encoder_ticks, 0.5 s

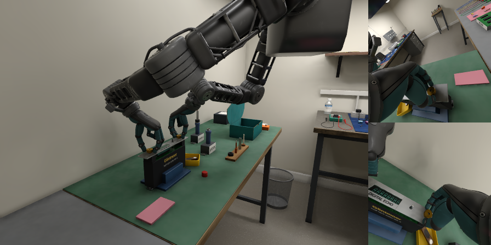R joints 13 16 -58 108 -17 -94 77, 406 -28 154, 0 0 -100, 94 -34 0, 23, tips 16 26 124, 24 64 125, 6 64 125, -10 43 56. L joints 50 25 -69 69 86 -102 -126, 455 152 153, 0 0 -100, 97 23 0, 21, tips 13 -28 124, 22 -66 125, 5 -62 125, -10 -43 56. Torso joints 624. Base. Camera 125 817 432, 28 -93 -24, -96 -29 -1
2193,2225,1385,3280,1853,982,2919,23,16,26,124,24,64,125,6,64,125,-10,43,56,2619,2337,1267,2834,3021,888,611,21,13,-28,124,22,-66,125,5,-62,125,-10,-43,56,624,0,0,2048

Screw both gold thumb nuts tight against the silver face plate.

2324,2452,1313,3337,2256,1381,2420,33,15,23,124,24,71,125,6,71,125,-10,40,66,2459,2484,1427,3019,3044,1187,1119,33,14,-22,124,23,-70,126,6,-71,125,-10,-40,65,624,0,0,2048
